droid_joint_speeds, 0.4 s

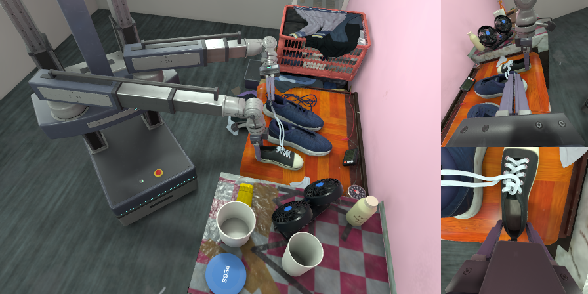R joints -49 177 155 -1 -78 5, 569 413 32, 15 14 -98, 69 -72 0, 51. L joints 67 71 58 64 -97 69, 441 548 163, 77 -47 -43, -60 -75 -27, 2. Torso joints 356. Camera 1034 -57 912, -52 31 -80, 53 85 -1

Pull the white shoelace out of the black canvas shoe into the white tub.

[0.00, 0.000, 0.000, 0.00, 0.00, 0.00, 0.48, -0.05, -0.014, -0.013, -0.19, 0.06, 0.00, 0.95, 0.000]
